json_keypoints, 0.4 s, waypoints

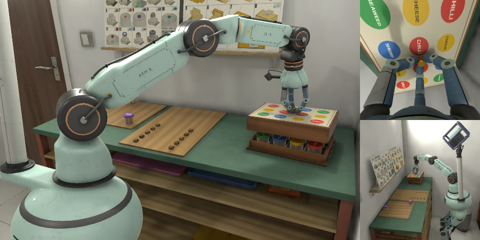R 533 -454 143, 10 -7 -99, 76 -63 12, 13, tips 0 -12 146, 14 8 147, -12 7 147. Base. Camera -564 -574 535, 82 43 -37, 45 -89 -5
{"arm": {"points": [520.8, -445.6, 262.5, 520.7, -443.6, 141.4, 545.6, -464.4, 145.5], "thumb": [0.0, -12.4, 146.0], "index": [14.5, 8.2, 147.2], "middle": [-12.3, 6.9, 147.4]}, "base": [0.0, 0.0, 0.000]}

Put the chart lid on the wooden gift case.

{"arm": {"points": [522.4, -442.4, 258.0, 525.4, -447.4, 137.8, 540.7, -460.0, 140.3], "thumb": [0.0, -0.9, 140.2], "index": [-4.9, -0.6, 136.6], "middle": [7.5, -1.6, 136.3]}, "base": [0.0, -0.3, 0.000]}
